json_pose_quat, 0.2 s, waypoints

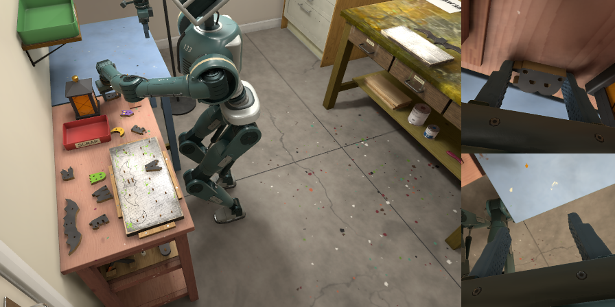R 285 -389 228, 0 0 -100, -1 -100 0, 70. L 496 -187 16, 11 -29 -95, 93 36 0, 60. Base. Camera 190 1178 1027, -14 -65 -74, -98 20 1
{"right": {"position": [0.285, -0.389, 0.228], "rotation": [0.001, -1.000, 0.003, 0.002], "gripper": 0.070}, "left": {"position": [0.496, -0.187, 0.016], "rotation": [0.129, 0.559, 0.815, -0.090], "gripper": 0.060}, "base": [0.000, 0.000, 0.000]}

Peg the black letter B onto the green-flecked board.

{"right": {"position": [0.285, -0.389, 0.227]}, "left": {"position": [0.496, -0.187, 0.026], "gripper": 0.050}}
